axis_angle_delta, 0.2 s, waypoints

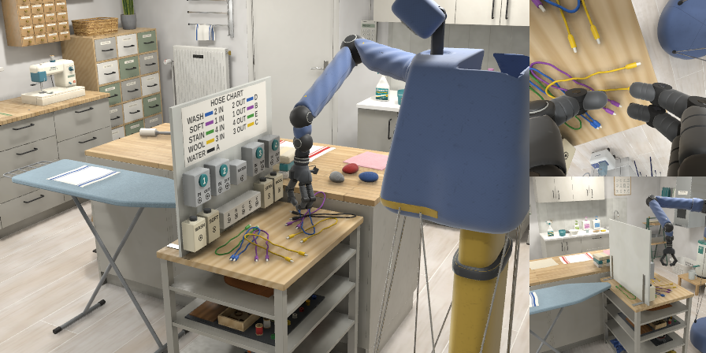R 612 -144 193, 5 7 -100, -87 49 -1, 26, tips 0 -25 159, 15 24 160, -15 24 160. Base. Camera -515 1993 1134, 49 -81 -32, -86 -51 -2

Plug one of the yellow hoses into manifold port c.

position: -0.2 0.4 -1.3; rotation: -0.04 0.02 1.00 17.0; gripper: 2.6; thumb: 0.0 0.0 0.0; index: 0.0 0.0 0.0; middle: 0.0 0.0 0.0
base: 0.0 0.0 0.0
